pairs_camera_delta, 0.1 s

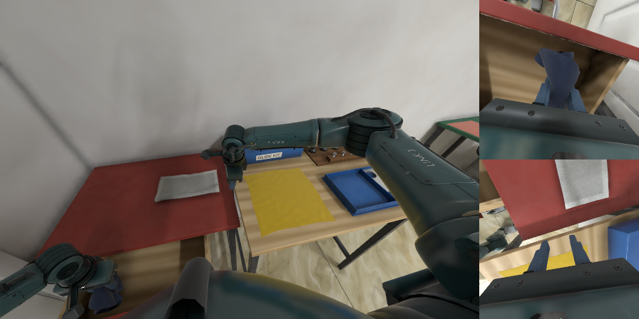R -32 78 599, -9 63 77, -18 -77 61, 40. L -404 384 489, -6 76 64, -96 12 -23, 28. Base. Camera 1380, 0 -76 -65

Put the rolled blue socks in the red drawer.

R: position x=+0 y=+0 z=+0 | L: position x=+0 y=+15 z=+11 rotation rx=-0.3 ry=+1.1 rz=+1.7 grip=-1 | base forward=+0 left=+0 turn_left=+0.0
